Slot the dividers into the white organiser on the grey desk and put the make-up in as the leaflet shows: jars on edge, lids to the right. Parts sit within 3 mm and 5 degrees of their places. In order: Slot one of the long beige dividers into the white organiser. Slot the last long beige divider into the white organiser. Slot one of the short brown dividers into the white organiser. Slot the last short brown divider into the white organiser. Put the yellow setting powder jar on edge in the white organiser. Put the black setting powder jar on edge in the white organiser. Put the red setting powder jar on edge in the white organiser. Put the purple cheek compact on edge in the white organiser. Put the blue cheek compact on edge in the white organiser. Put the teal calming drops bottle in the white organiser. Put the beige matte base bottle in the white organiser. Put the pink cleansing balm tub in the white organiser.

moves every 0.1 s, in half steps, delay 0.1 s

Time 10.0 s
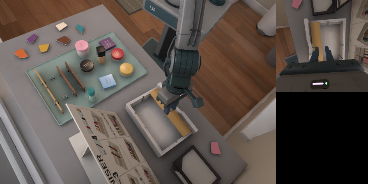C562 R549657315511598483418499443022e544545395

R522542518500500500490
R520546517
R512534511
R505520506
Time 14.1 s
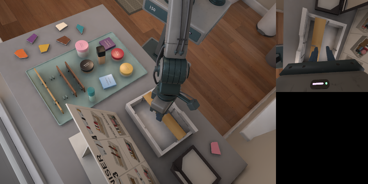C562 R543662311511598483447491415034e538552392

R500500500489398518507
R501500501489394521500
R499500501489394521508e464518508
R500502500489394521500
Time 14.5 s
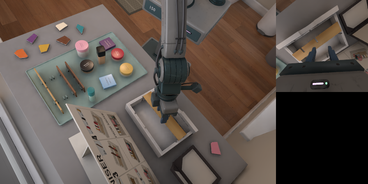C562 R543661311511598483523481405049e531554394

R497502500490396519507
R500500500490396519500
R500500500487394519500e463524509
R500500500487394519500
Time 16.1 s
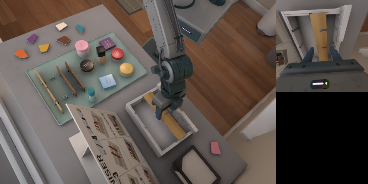C562 R547665315511598484580501560056e514566397

hold
R499514496500498500500
R499528493
R500530494
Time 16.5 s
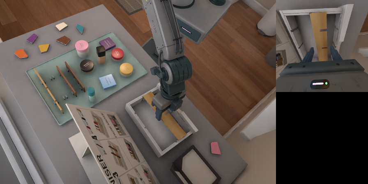C562 R547667314512598484580500561056e514567397

R501520499
R500508500
hold
hold
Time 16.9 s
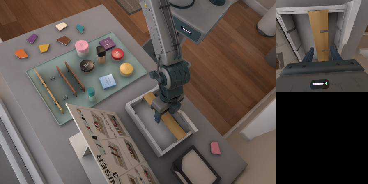C562 R547670313512598484580500561056e514569395

R499500501499500501479
hold
R500500500
hold
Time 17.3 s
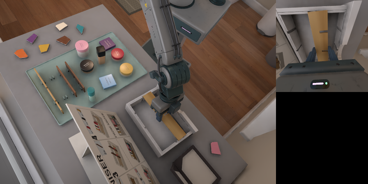C562 R547670314512598484580501561040e514569395

hold
R500500500500500500494
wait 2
R499496499501500499500
R496494498
R489496494499504499500
R484498490499506499500
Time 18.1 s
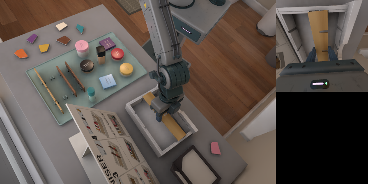C562 R546670313512598484580500560039e514569395

R482500489500506500500e493514498
R484502488500506500500
R488502492
R495502497
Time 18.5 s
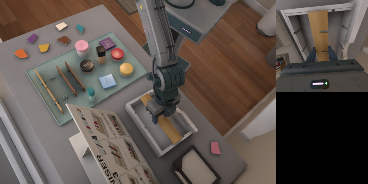C562 R543670311512598483582500557039e512571395

hold
R500500500500500500515
hold
hold
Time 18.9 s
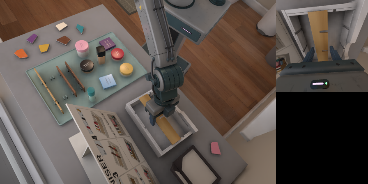C562 R542670310512598483582500557054e512572395

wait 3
R500500500498500507500
R499498501496500517500
R500496500493500525500
R500496500490502531500
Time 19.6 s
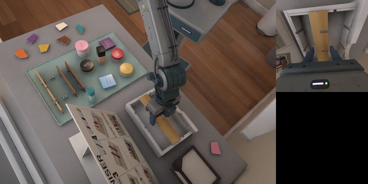C562 R542670311506598482582505557054e515569394

R500496500488502532500
R500494500487502533500
R501496501487502533500
R505496503488504535495
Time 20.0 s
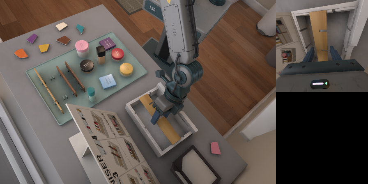C562 R542669310483595473579529554054e528559391

R505498503489506533500
R505500503488506532489
R503500503487504530500e551502479
R503500503488504529494
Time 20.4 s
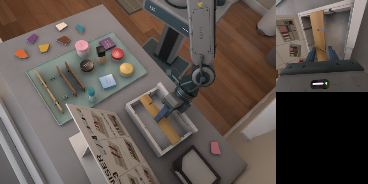C562 R543669311459585466570553548043e544555387

R501500501490504525500
R501500499492504518500
R500500500495502510500
R500500500
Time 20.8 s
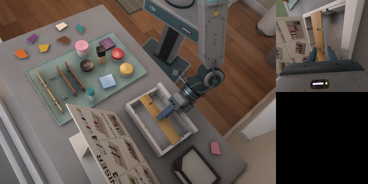C562 R543669311444573461560568541037e552557383

hold
R500500500500500500496
hold
R497500500
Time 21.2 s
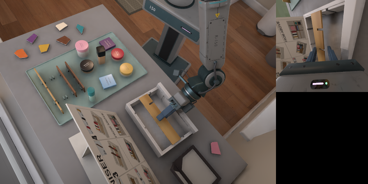C562 R543669311443572460559569541034e552557383

hold
hold
hold
R494502500
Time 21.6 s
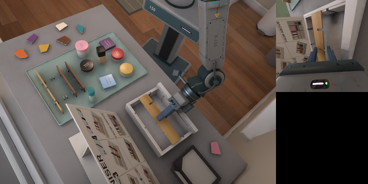C562 R543669311443572461559569541033e552557383

R489504496
R492504497
R497502500
hold
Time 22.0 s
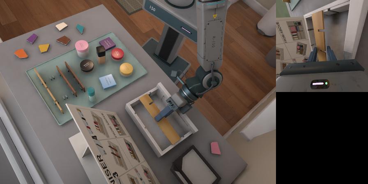C562 R541670311443572461559569541033e552557383

R500498500501500501491
hold
R500500500
hold
R501498501500500500493
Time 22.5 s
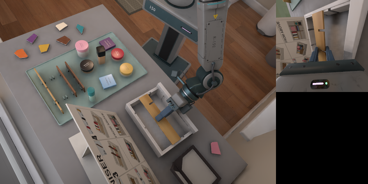C562 R541670310442572461559570541025e552558383

R501492501
R501494501500500500492
R500488500
R497490500500500497493
